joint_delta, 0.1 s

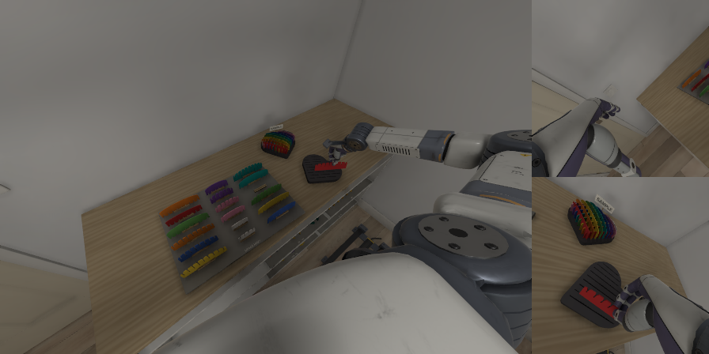R joints 59 84 -84 94 57 -44 47, 483 -556 116, -12 -2 -99, 93 -36 -11, 0, tips 15 43 123, 21 55 123, 4 54 124, -10 41 67, -21 38 63. L joints -51 79 97 111 93 -99 10, 357 513 489, 0 0 -100, -100 0 0, 96, tips 15 12 123, 21 -106 124, 4 -106 125, -13 -107 122, -28 -104 102. Torso joints 831. Base. Head -26 50. Camera 119 -34 688, 57 -28 -77, -44 -90 0

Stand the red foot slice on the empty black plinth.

R485497492508443520534500t500514494i499493497m500495498r499499500l500500500 B500500500 E500500
